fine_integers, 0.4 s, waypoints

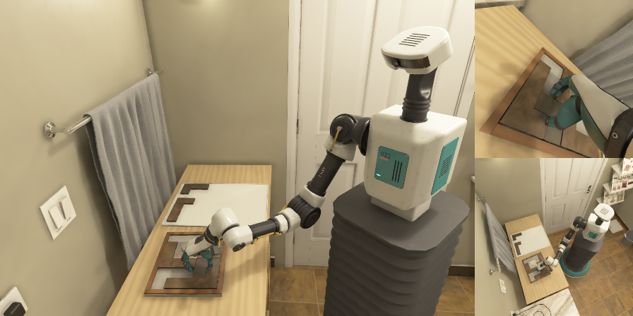R 526 -380 38, -3 -3 -100, 74 -67 0, 52, tips 14 14 125, 23 80 126, 6 81 126, -10 42 57, -22 41 52. Base. Camera 862 367 861, -52 -73 -45, -80 60 -6
52560,-38006,3788,28561,12659,-622,5182,1417,1381,12456,2322,8044,12554,620,8083,12579,-979,4241,5725,-2196,4136,5165,0,0,0

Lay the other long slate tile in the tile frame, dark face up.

52560,-38006,3988,28565,12665,-639,5389,1522,1127,12444,2320,8056,12550,617,8152,12572,-979,3938,6295,-2066,3856,5705,-1,-4,4
